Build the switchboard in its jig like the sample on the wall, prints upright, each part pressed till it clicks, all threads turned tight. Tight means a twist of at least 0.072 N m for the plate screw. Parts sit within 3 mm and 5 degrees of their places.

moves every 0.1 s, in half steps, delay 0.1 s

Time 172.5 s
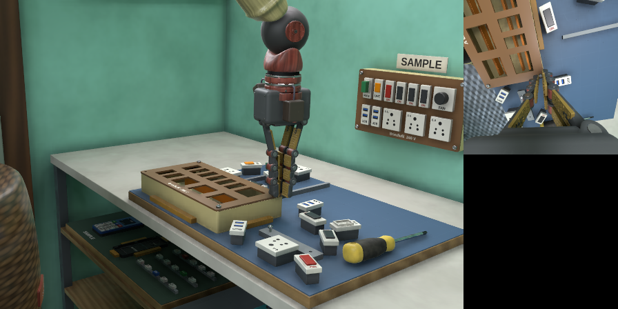C515 R523576483500600500591500542007e449435457

hold
hold
hold
hold
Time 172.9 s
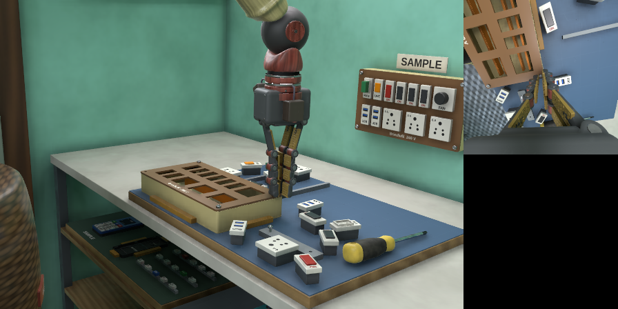C515 R523576483500600500589500546007e449435457

R498496499503518499500
R497496498503536499500
R497496498503548499500
R497496498500548500500
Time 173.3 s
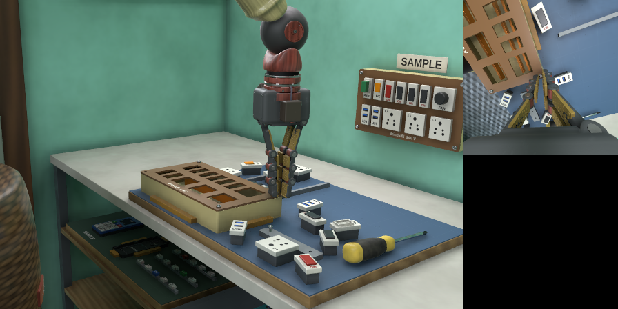C515 R522576483500600501596500528007e449435457

R497496498500550500500
R497496498500546500500
R497496498502530501500
hold
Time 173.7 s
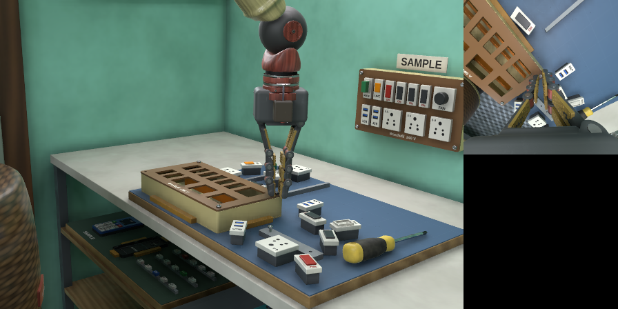C515 R522576483500600500600500499007e449435457

hold
R498496499501500498510
R498496499501500498507
hold
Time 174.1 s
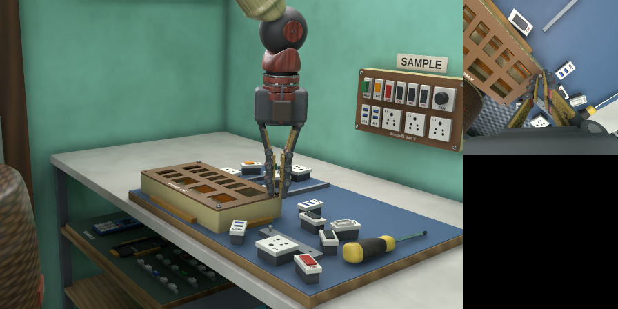C515 R522576484500600501600500498007e449434456

R499496497500500500500
hold
hold
R497496498
R498484496
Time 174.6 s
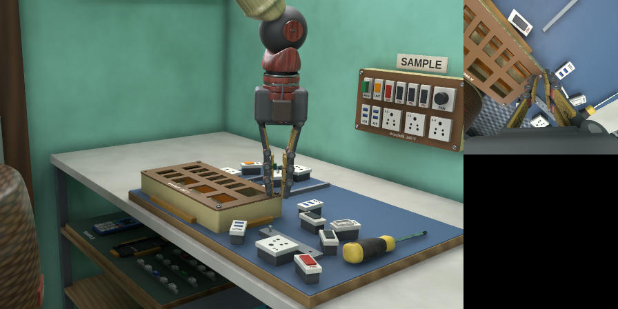C515 R522575484500600501600500498015e449434456

R497472493500498500500
R496476481500488500500
R492490464500474500500
R490502437500454500500
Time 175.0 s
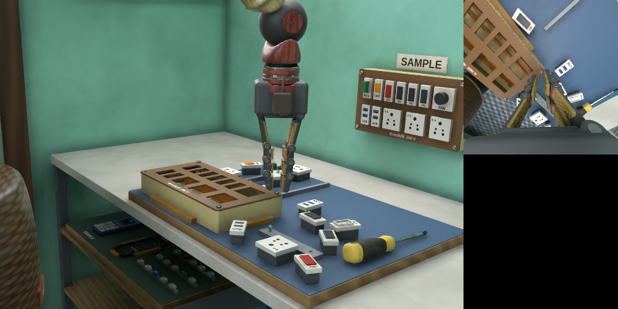C515 R521572481500600500600500503015e447432455

R490504418498438499500
R486508409498434499500
R488506417498438499500
R489504439500454500500
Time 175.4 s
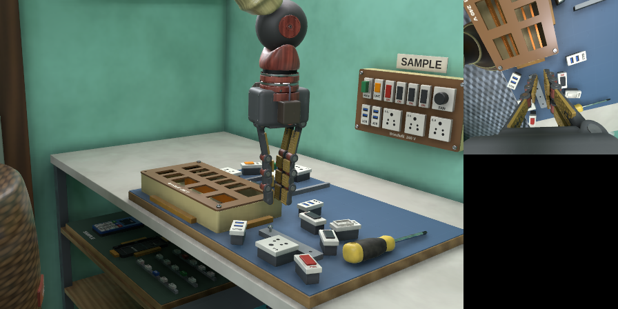C515 R519574466500600501590499543015e446431449

R493502462500470500500
R496500481498486499500
hold
R498496499
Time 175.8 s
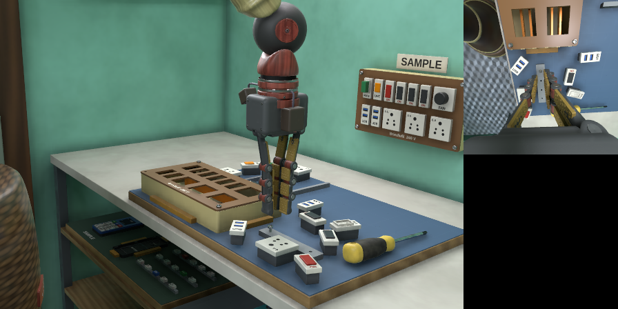C515 R518575459501600501581499559015e445430445

hold
hold
R498518499
R499536502499500502500
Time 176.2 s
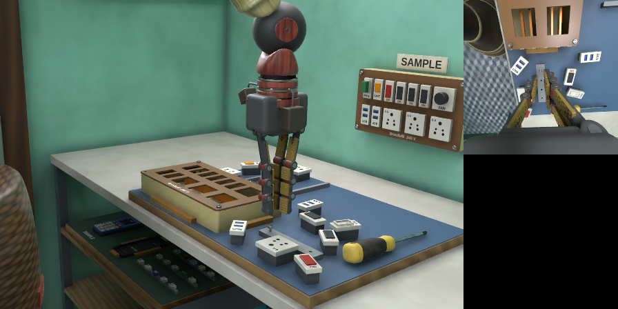C515 R519576459501600500581499559015e446431445

R497540501
R502524501
R498512499
R497504498
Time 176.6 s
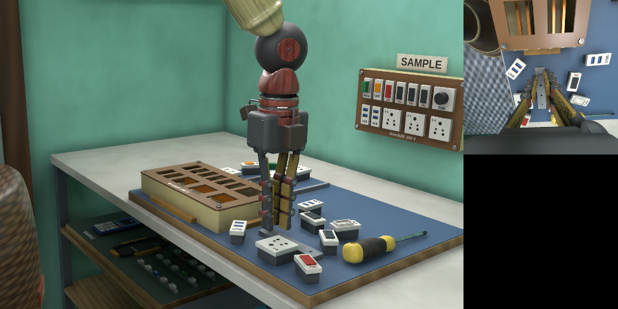C515 R519582459499600500581501559015e449434446

hold
hold
R499498497500500500485
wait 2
R498496499
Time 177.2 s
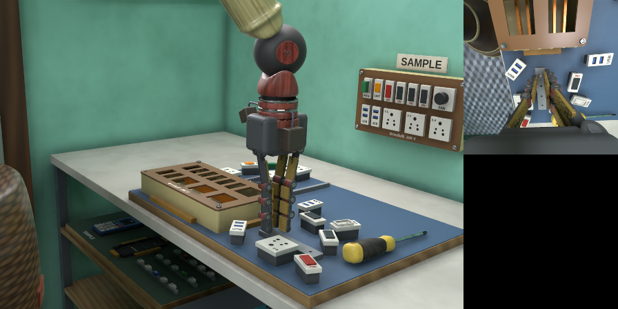C515 R518583459500600500581501559015e450434446

hold
hold
hold
hold
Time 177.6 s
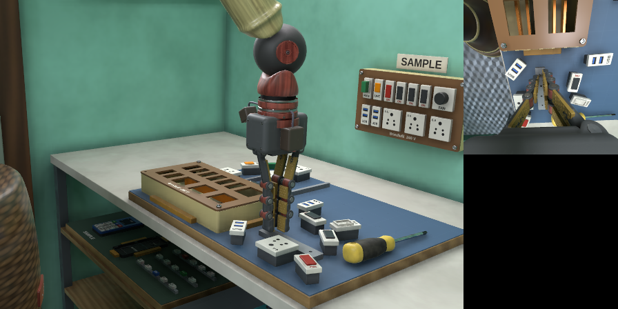C515 R518583459500600500581501559008e450434446

hold
hold
hold
hold
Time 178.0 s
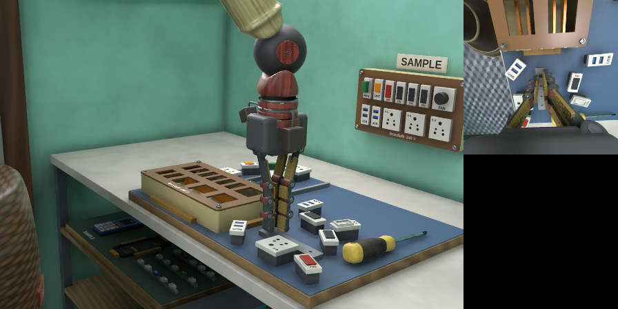C515 R518583459500600500581501559007e450434446

R498474499
R498448499502498501500
R496414500500492500500
R489404503500484500500
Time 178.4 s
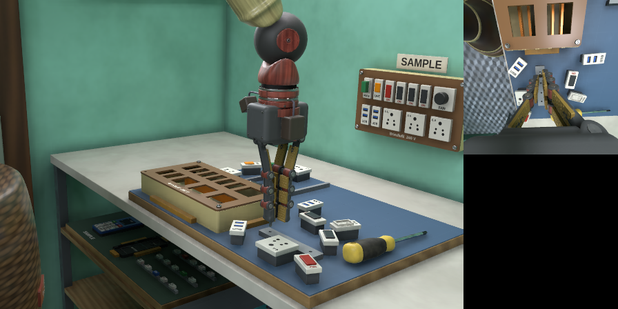C515 R518574459499600500580500561007e445430445

R482422514500464500500
R470456526500440500500
R459486538499414502500
R452496543500398500500
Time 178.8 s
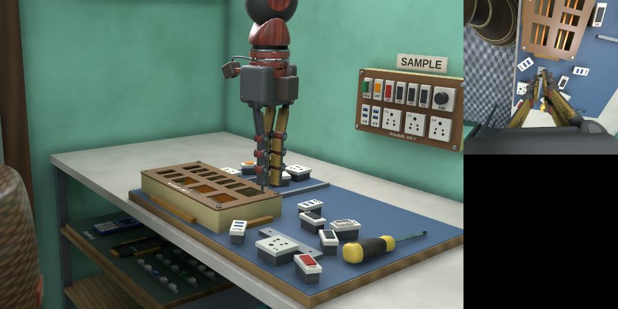C515 R513564464500600500551500586007e436424446

R447498547500390500500
R444498548502388501500
R444498548500386500500
R445502546500386500500
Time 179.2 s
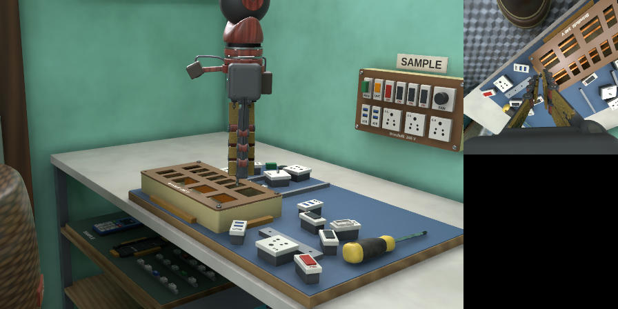C515 R502564474500600500475500597007e430422449

R445500546500386500500
R445502546502386501500
R447500547502386501500
R447502547500386500500
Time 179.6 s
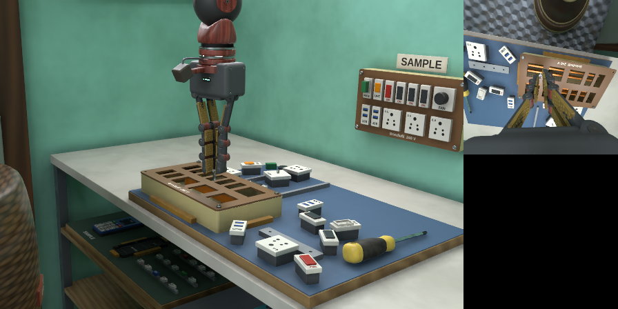C515 R492565484500600500413500550007e425420452

R445502546500386500500
R445502546500386500500
R445502546500386500500
R445502546500386500500
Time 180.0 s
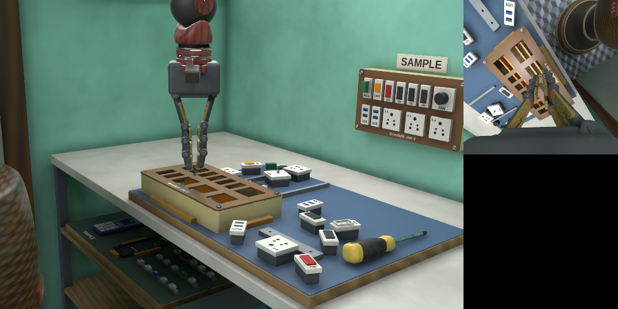C515 R481566494500600499404500473007e420419456

R445502546502386501500
R447500547502386501500
R445500546500386500500
R445500546500386500500
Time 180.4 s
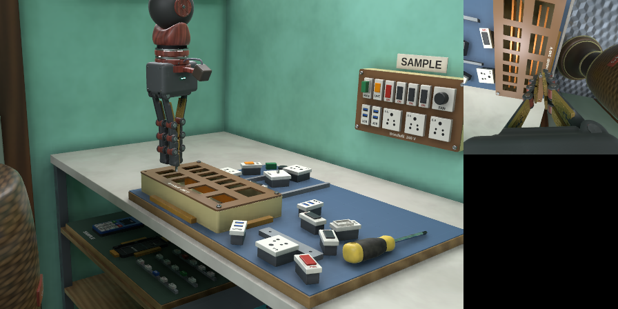C515 R471566503500600500444500417007e417419458

R445500546500386500500
R448500545502388501500
R452498543502396501500
R459498536502410501500
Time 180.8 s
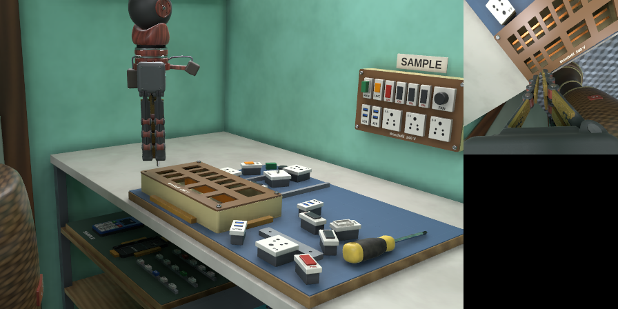C515 R461567513500600500519499402007e412419462

R470498526502436501500
R480498513502460501500
R490498505502480501500
hold
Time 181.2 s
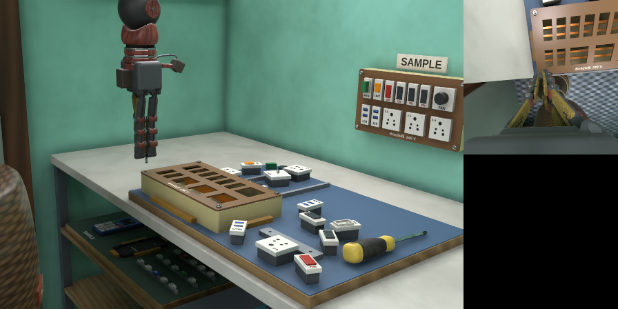C515 R455567518500600500557500418007e410419464

hold
R499496497
hold
R498498496
R499502494
R498506492498500499500
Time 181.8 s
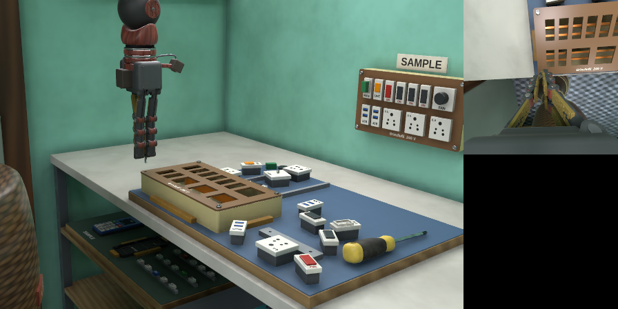C515 R455567518500600500558501419007e410419464

R499510494
R498510496
R499510497
R499508497
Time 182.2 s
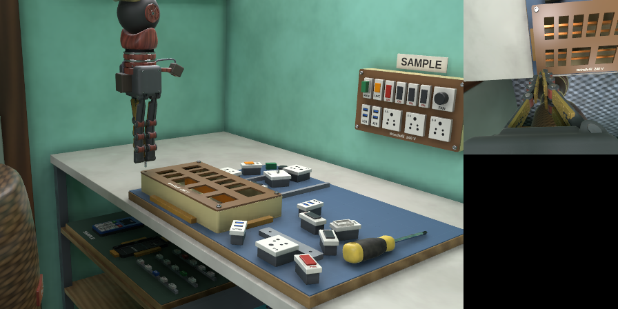C515 R455570517500600499558500419007e411420466

R499506497
R498502499
R498500499
R498500499
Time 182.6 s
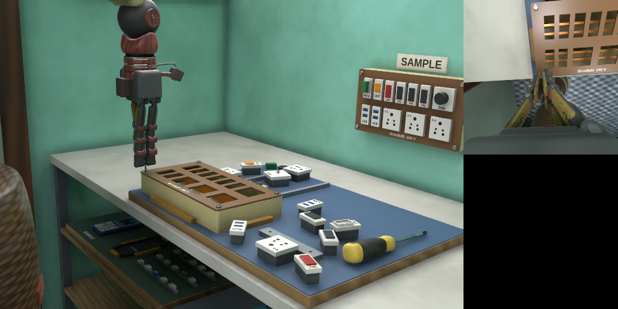C515 R455572517500600500558500419007e412421466

R499502497
R499502497
R498504496
R498504496
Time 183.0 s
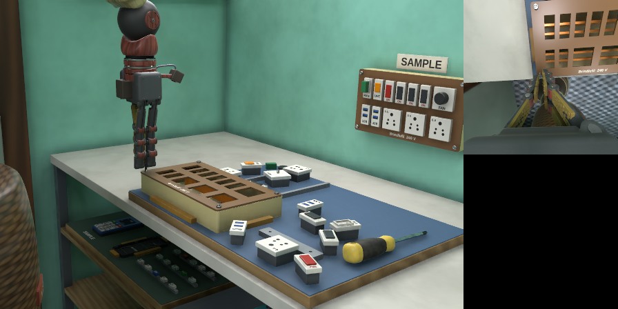C515 R455573517500600500558500419007e413421467

R498506496
R499506497
R499504497
hold
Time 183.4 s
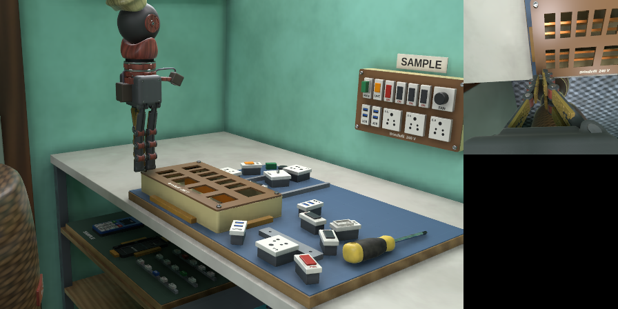C515 R455574517500600500558500419007e413422468

hold
R497496501502550501500
R497496505503598499500
R497496505503626499500
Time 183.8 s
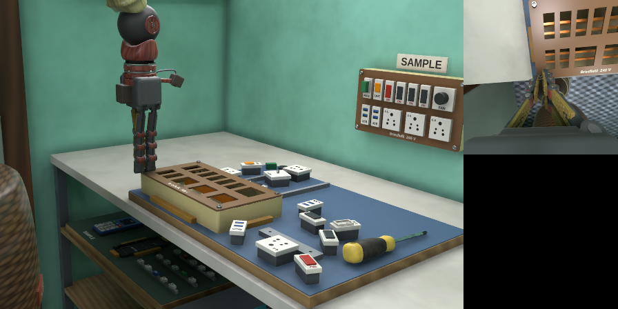C515 R455575517500600500549500413007e413422468

R498496506502626501500
R500496504502628501500
R502496504502628501500
R502496504502626501500
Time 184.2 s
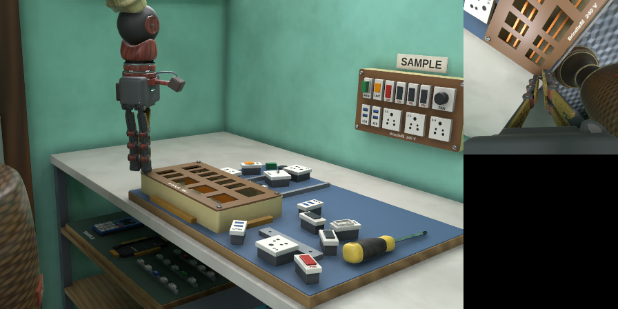C515 R455575518500600500464500407007e413422469

R503496502502626501500
R504496500502626501500
R506496499503628502500
R507496497502628501500
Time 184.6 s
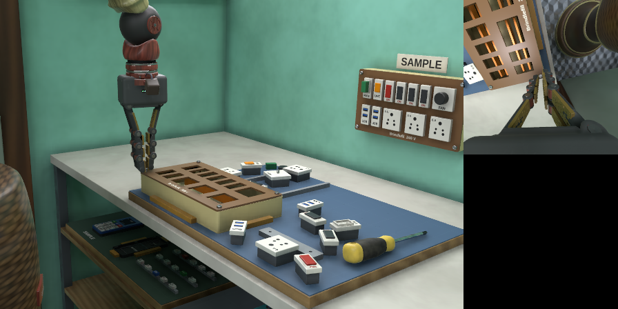C515 R456575520500600500402500479007e414423469

R507496497502628501500
R505496496502626501500
R504496493502626501500
R503498492502628501500
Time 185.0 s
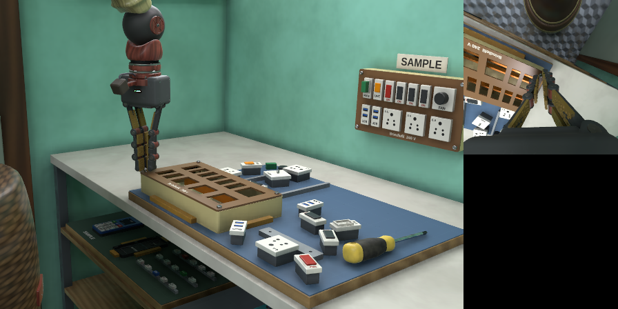C515 R458575519500600500416500554007e415423469

R503498492502628501500
R501498491502628501500
R499498490502626501500
R496498491502628501500
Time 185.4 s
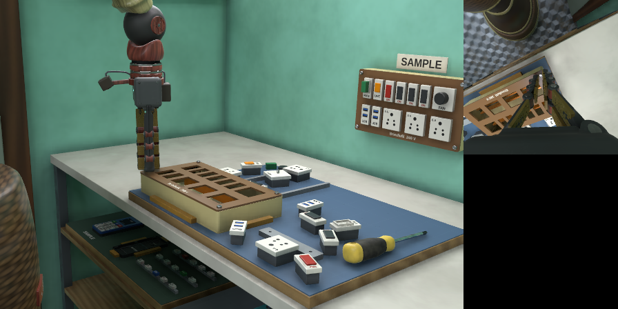C515 R458575518501600500488500599007e415423469

R495498492502628501500
R494498494502628501500
R493498493503626502500
R492498495503626502500
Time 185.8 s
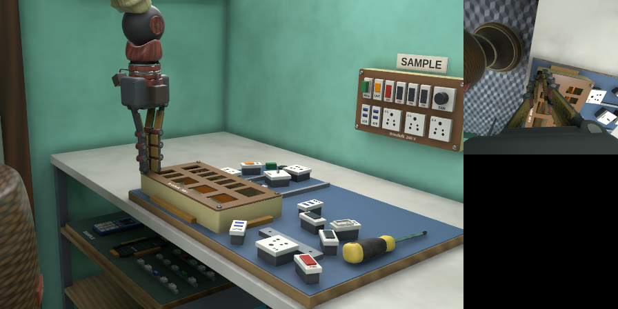C515 R458575516501600500577500563007e414422468

R490498496502628501510
R491498499501628503507
R491498499501620503500
R494498498501578503500
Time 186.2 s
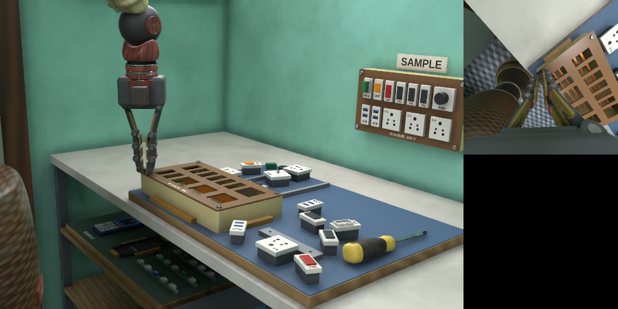C515 R456575516500600500598500480008e414422468

R497498498500532500500
hold
hold
hold
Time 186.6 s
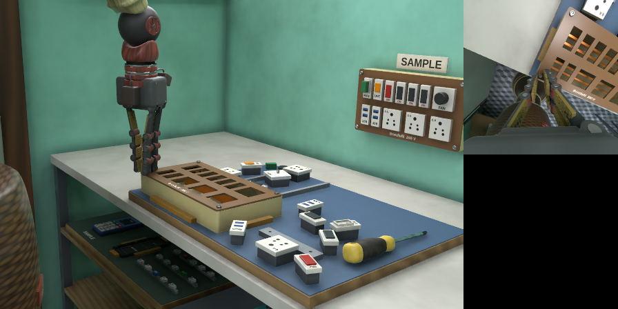C515 R456575516500600500590500457015e414422468

hold
hold
R502494497500452500500
R504494498500402500500
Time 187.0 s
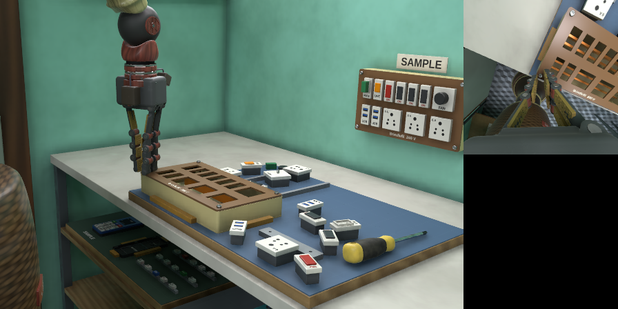C515 R456575516500600500591500459015e414422468

R506494499500376500500
R506496499499374497500
R507496500499372497500
R506496502499372497500
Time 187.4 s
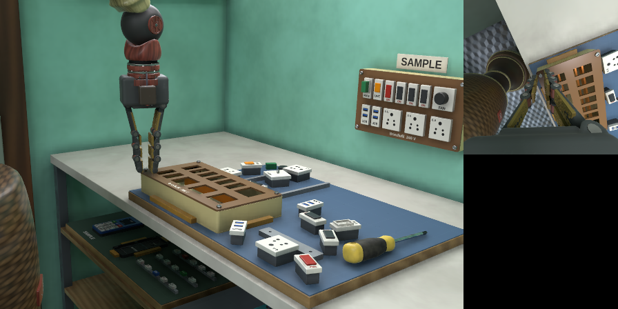C515 R457575516501600500591499542015e414422467

R505496503500374500500
R502496504500374500500
R500498504498372499500
R497498505499372497500
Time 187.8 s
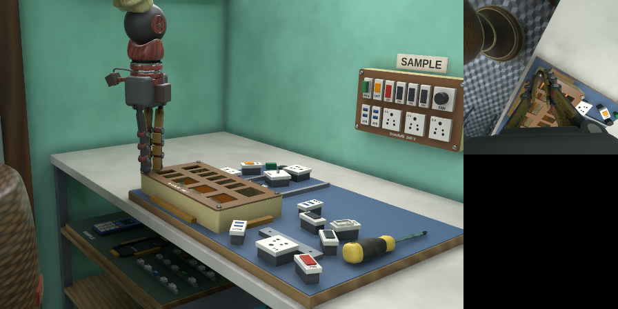C515 R458574517500600501525499597015e415422468

R497496505499374497500
R497496505500374500500
R495496504498372499500
R493498503498372499500
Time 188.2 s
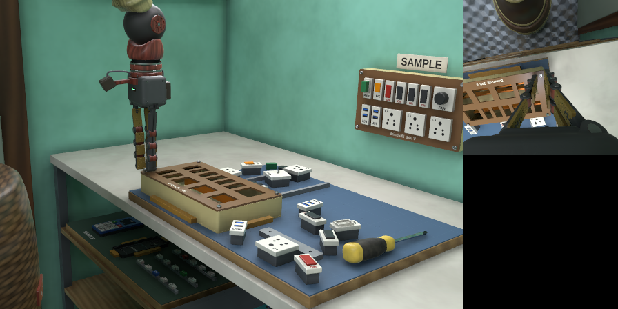C515 R458574519500600500441500581015e415423469

R492496502499374497500
R491496499501374498500
R490496496500374500500
R490498496498372499500
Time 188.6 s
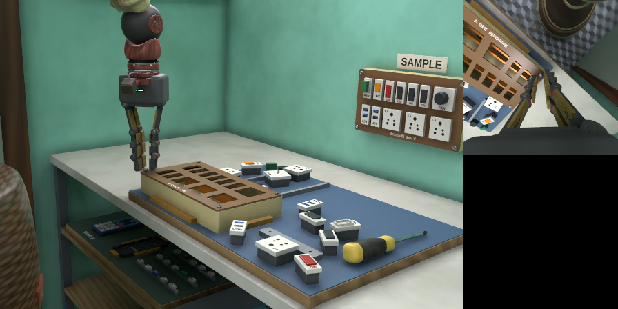C515 R456574519500600500400500495015e414422469

R493498496499372497500
R493498493499374497500
R494496491500374500500
R494496491500374500500
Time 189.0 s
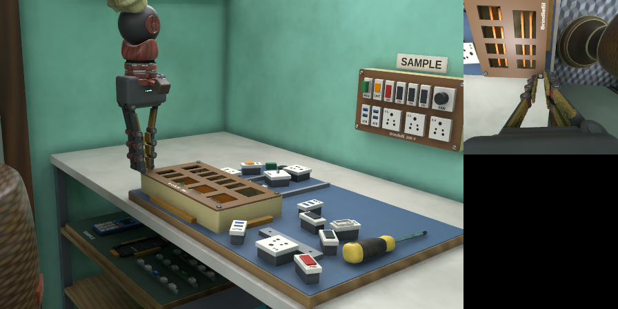C515 R455575519500600500441500419015e414422469

R498496492499372497500
R498496492499372497493
R498498492498374499500
R501498491498382499500
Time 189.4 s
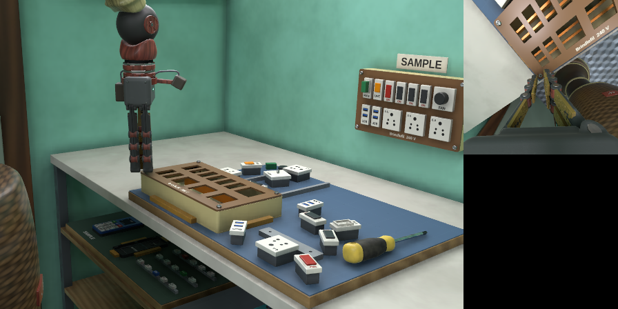C515 R455575518500600500515500401015e413422468

R502500494500422500500
hold
R498496496500494500500
hold
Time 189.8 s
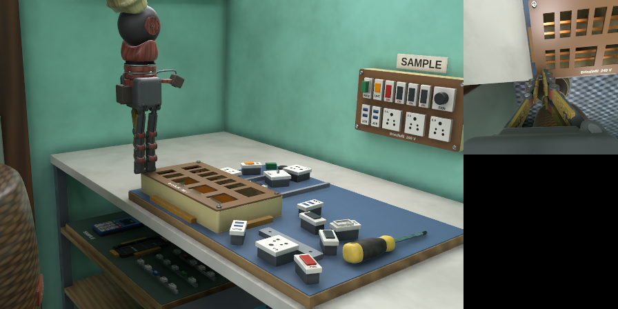C515 R455575517500600500556500417009e414422468

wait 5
R498494499
hold
hold
R497494501502550501500
R496492502502598501500
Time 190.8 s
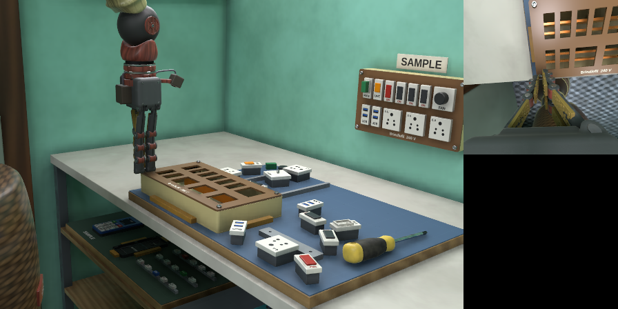C515 R455575517500600500555500417008e413422468

R497494505502624501500
R498494506500626500500
R501496506502628501500
R501494506502628501500
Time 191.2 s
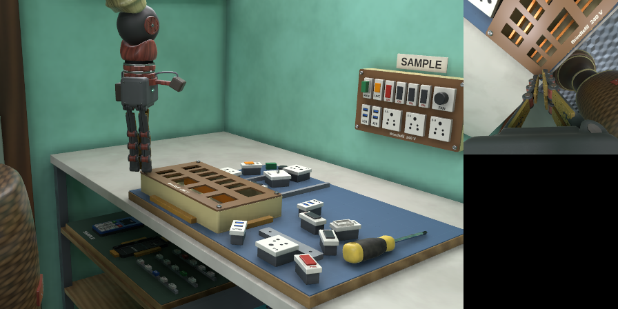C515 R455575519500600500463500407008e413422469

R503494502502628501500
R505494503502626501500
R506496502502626501500
R506496499501628503500
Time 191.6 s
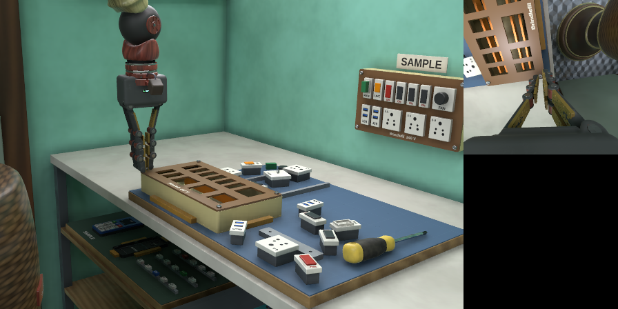C515 R456575520500600501405501470008e414422469

R505496496501628503500
R505494496500626500500
R506494494500626500500
R504494493502626501500
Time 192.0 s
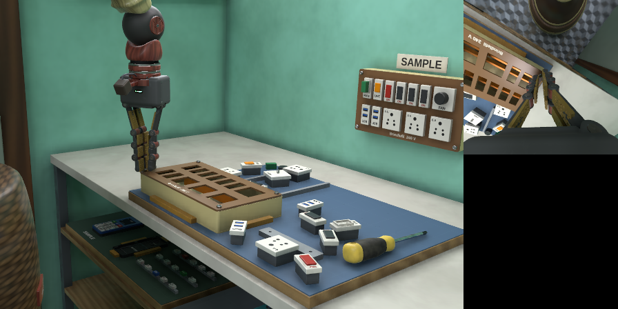C515 R457575519500600500411500545008e415423469

R504496490502628501500
R501496491502628501500
R501496491502628501500
R499494490501626503500
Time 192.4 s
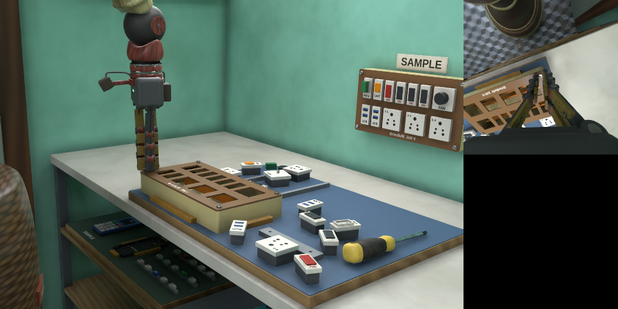C515 R458575518500600501479499598008e415423469

R496494491501626503500
R496494491502626501500
R494496491500628500500
R493494493502628501500
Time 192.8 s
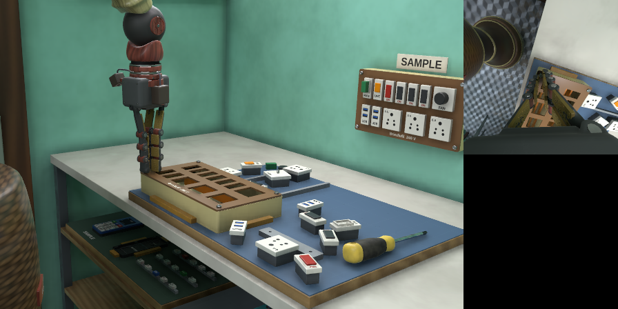C515 R458575517500600501562499579008e415422468

R492494495501628503500
R490494496502626501507
R492496497502626501500
R491496499502618501500
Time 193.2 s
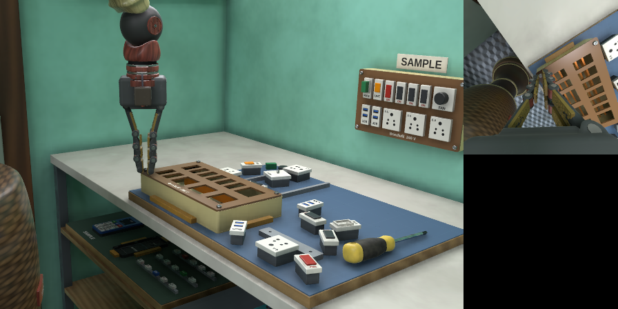C515 R456575516501600500600499491008e414422468

R494494498501578503500
R497494498500532500500
R499496497500506500500
hold
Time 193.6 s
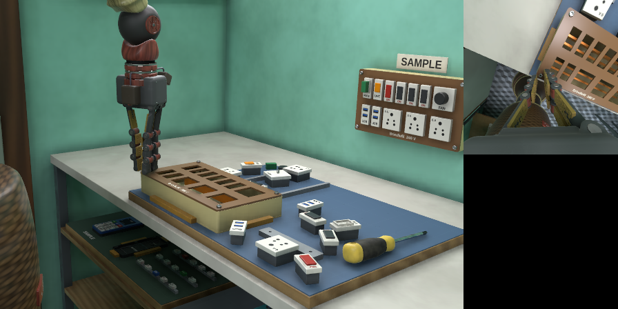C515 R456575516500600500590500457015e414422468

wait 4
R497498498
hold
hold
R499498497
hold
hold
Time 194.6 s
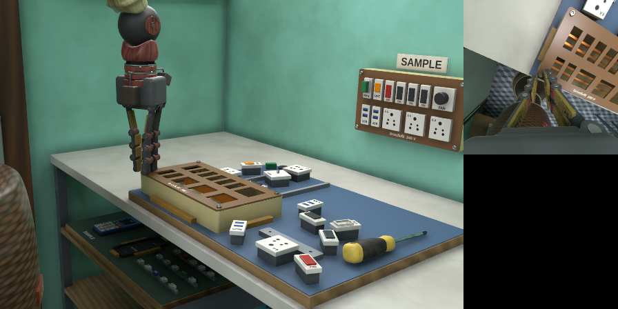C515 R456575516500600500590500457015e414422468

hold
R501496498500452500500
R504494498500402500500
R507494497499376497500
R507496497499374497500
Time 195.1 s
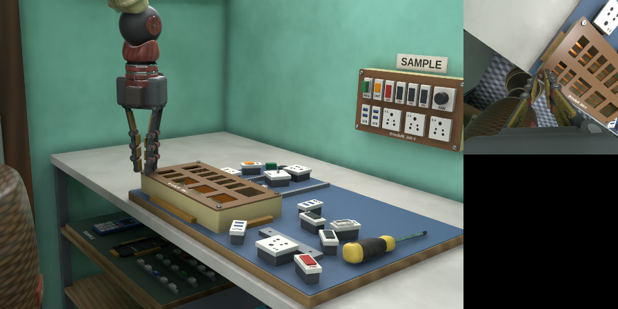C515 R456575516500600500599500488015e414422468

R504496500499372497500
R505496503500372500500
R504496505500374500500
R502498504498374499500
